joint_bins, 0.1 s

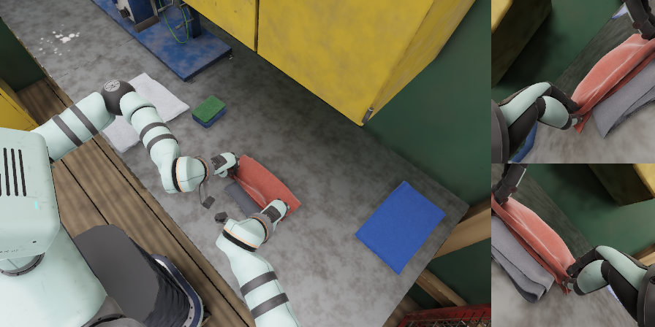R joints 79 82 -57 135 69 -89 106, 531 -216 16, 24 0 -97, 97 0 24, 1, tips 14 30 104, 18 44 106, 3 44 105. L joints 103 31 -73 110 82 -121 138, 533 -44 16, 25 0 -97, -97 0 -25, 0, tips 11 -33 104, 17 -44 105, 3 -46 105. Torso joints 142. Camera 302 -350 738, 33 36 -87, 73 -69 -1

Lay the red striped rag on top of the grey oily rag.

128 128 128 128 128 128 128 198 128 124 128 127 129 128 129 131 127 128 128 128 128 128 128 128 200 128 132 127 127 126 127 128 127 128 128
